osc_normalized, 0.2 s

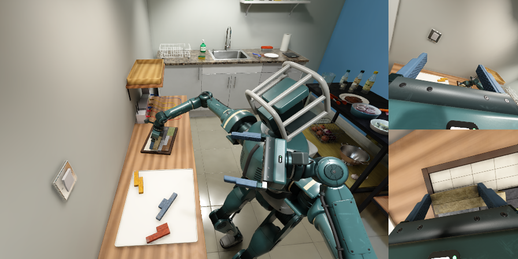R 419 -592 47, 30 -18 -94, -51 -86 0, 103. L 353 130 537, 75 -66 -7, -59 -71 39, 110. Base. Camera 589 404 880, -34 -72 -60, -91 42 1

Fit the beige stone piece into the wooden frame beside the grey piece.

[0.001, -0.001, -0.056, 0.000, 0.000, 0.000, -0.71, 0.000, 0.000, 0.000, 0.000, 0.000, 0.000, -1.00, 0.000, 0.000, 0.000]
